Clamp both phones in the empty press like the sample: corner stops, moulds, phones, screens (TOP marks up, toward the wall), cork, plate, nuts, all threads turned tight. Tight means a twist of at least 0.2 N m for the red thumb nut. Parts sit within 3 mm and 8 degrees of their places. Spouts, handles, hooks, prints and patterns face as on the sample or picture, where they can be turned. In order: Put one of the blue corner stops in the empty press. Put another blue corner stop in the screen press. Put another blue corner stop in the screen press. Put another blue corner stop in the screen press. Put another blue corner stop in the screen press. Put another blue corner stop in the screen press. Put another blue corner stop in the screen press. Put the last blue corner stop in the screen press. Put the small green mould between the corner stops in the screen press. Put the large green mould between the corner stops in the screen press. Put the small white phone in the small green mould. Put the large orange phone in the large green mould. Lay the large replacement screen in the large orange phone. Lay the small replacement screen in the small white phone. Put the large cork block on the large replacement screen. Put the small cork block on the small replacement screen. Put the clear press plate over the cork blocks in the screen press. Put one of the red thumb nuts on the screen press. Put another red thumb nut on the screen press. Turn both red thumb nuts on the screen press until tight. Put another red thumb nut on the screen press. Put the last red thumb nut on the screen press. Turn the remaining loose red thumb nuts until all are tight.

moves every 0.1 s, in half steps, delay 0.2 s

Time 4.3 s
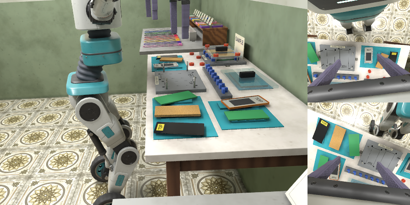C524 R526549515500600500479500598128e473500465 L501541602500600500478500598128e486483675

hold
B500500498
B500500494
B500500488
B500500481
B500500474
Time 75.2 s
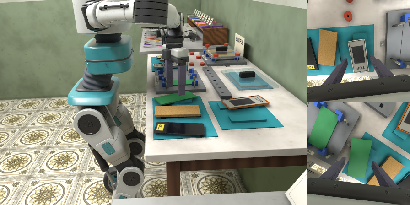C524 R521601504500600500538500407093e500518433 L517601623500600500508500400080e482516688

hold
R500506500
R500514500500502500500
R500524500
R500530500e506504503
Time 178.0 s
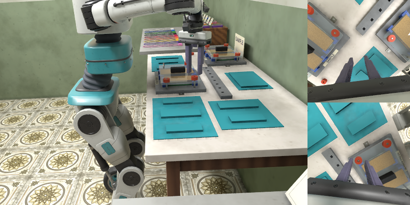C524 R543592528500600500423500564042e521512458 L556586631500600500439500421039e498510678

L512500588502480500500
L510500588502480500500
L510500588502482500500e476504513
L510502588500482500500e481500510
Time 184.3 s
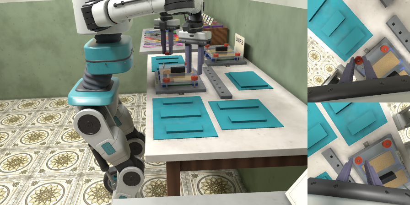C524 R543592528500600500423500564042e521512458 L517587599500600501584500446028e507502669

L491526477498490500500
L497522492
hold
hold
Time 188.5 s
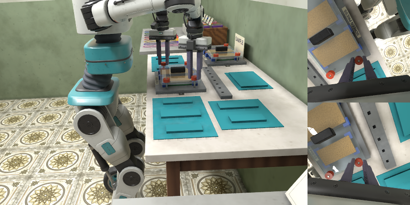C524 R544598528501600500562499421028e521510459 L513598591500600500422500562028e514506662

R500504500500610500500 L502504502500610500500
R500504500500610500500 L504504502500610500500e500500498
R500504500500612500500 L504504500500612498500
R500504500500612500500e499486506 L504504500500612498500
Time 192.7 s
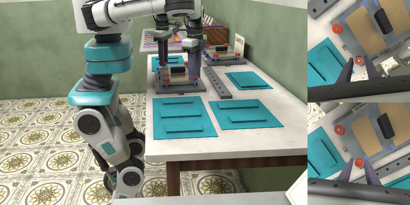C524 R544598528500600501534499594039e521514458 L513598591500600500488500401038e515506662

R500500500500390500500 L500500500500388500500
R500500500500388500500 L500500500500388500500e500498498
R500500500500388500500 L500500500500390500500
R500500500500398500500 L500500500500398500500
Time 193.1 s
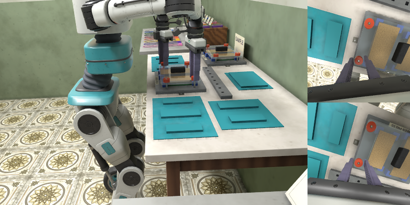C524 R543598528500600501453499588039e521514458 L513598591500600500566500425038e514506662

R500500500498436500500 L500500500500436500500e500496498
L500500500500476500500
R500500500500496500500
R500500500500500500486 L500500500500502500486
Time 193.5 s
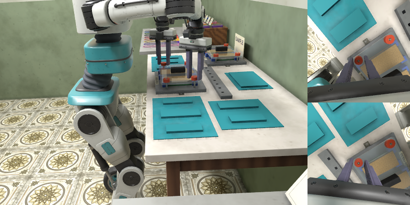C524 R543598528499600500423499564039e521515458 L513598591500600500590500456038e514506662

hold
hold
hold
hold
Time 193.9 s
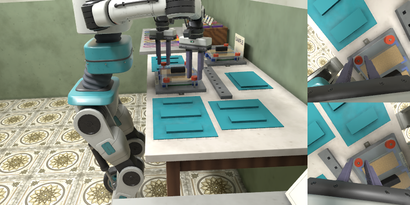C524 R544598528500600500423500564028e521515458 L513598591500600500589500455028e514506662

R498500500500500500495
R498500500500508500500 L502500500500506500495
R500500500500546500500 L500500500500546500500
R500500500500588500500e498494498 L500500500500588500500
R500500500500608500500 L500500500500606500500
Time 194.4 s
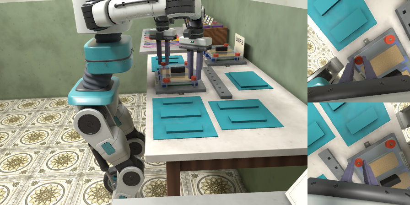C524 R544598528500600500433500574027e521515458 L513598591500600500582500443028e514506662

R500500500500610500500 L500500500500610500500e500498498
R500500500500610500500 L500500500500610500500
R500500500500610500500e498490500 L500500500500610500500e500498500
R500500500500610500500 L500500500500612500500
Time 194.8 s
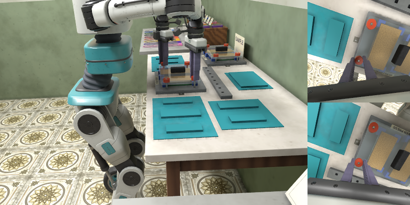C524 R544598528500600501508499600027e521514458 L513598591500600500515500401028e514506662

R500500500500610498500 L500500500500612500500e500498500
R500500500500612498500 L500500500500610500500
R500500500500612500500 L500500500500610500500
R500500500500610500500e500490504 L500500500500610500500e502502500
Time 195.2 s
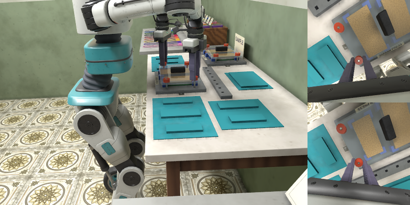C524 R544598528501600500579499561027e521513458 L513598591500600500437500422028e515506662

R500500500500610500500 L500500500500610500500
R500500500500610500500 L502500500500612500500e500498498
R500500500500610500500 L502500502500612500500
R500500500500610500500 L502500502500610500500e498498500
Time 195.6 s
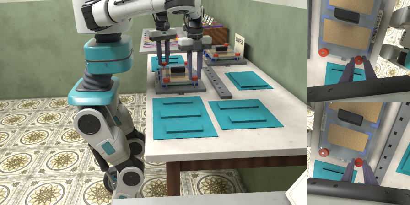C524 R544598528500600500598500483027e521511459 L513598591500600500400500495028e515507662

R500500500500612500500 L502500502500610500500
R500500500498612500500e501488506 L502500500500610500500
R500500500498610500500 L502500500500610500500
R500500500500610500500 L502500500500610500500e500498498
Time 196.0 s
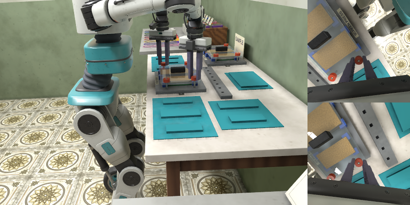C524 R544598528500600499553499415027e521510460 L513598591500600500429500570028e515507662

R500500500500610500500 L502500500500610500500
R500500500498612500500 L502500500500612500500
R500500500498612500500e499486506 L502500500500612500500e500498498
R500500500498610500500 L502500500500610500500
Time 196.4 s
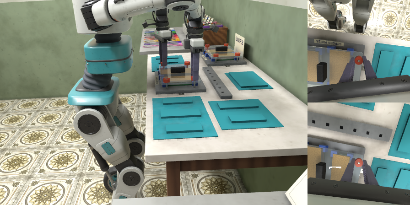C524 R544598528500600500473500404027e521509460 L513598591500600500504500600028e514507662

R498500500498610500500 L502500500500610500500
R498500500498610500500 L502500500500610500500e500498498
R498500500498602500500 L502500500500604500500
R498500500500564500500 L502500500500564500500
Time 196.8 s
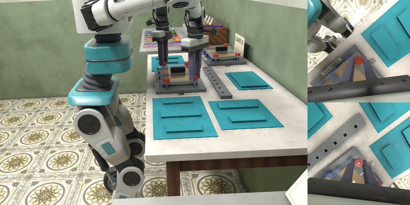C524 R544598528500600500411500455027e521506461 L513598591500600500576500564028e514507662

R498500500500524500500 L502500500500522500500
hold
hold
R498500500500498500511 L502500500500500500511
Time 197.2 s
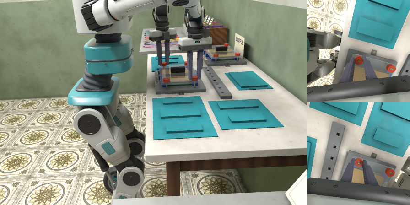C524 R544598528500600500401500483027e521506461 L513598591500600500592500540028e514507662

hold
hold
hold
R502500500500492500500 L500500500500490500500
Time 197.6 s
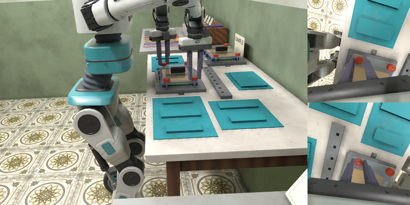C524 R543598528499600500402499483038e521506461 L513598591500600500592500539039e514507662

R502500500500454500500 L498500500500452500500
R500500500500412500500e502502502 L498500500500412500500e500496496
R500500500500392500500 L500500500500394500500
R500500500500390500500 L500500500500390500500
